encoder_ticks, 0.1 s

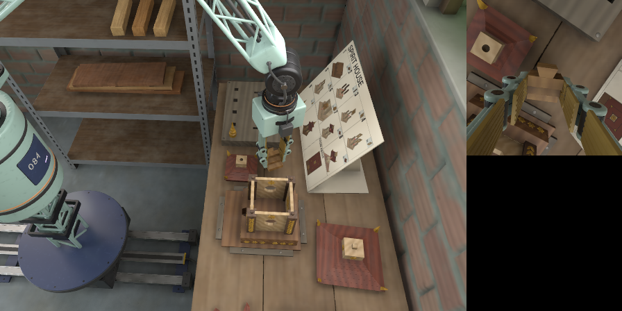R joints -3 53 92 0 34 -111, 883 46 84, 1 0 -100, 91 41 1, 47. Torso joints 202. Camera 812 -578 941, -5 59 -81, 100 6 -2
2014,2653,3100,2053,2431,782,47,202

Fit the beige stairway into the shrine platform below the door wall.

2016,2620,3135,2064,2441,876,38,202
